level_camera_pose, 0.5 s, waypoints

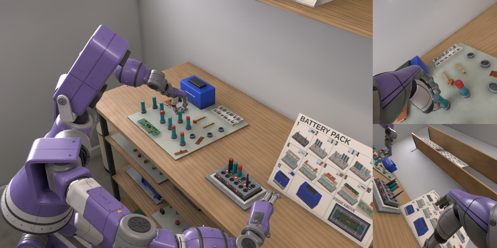R 222 954 861, 52 67 52, 15 -68 72, 96, tips 15 -12 123, 21 106 124, 4 106 125, -13 107 122. L -67 1030 1586, 1 100 0, -80 0 -60, 13, tips 15 -31 125, 24 -60 126, 7 -59 126, -10 -40 66. Base. Camera 1105, -2 57 82, 100 3 0
R556738465552567552515432572096t500500500i500500500m500500500r500500500 L483758647501600500420500440013t500500500i500500500m500500500r500500500 B500500500

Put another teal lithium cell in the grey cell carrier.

L483754646501600500420500440000t501488497i499503498m500505498r500500495
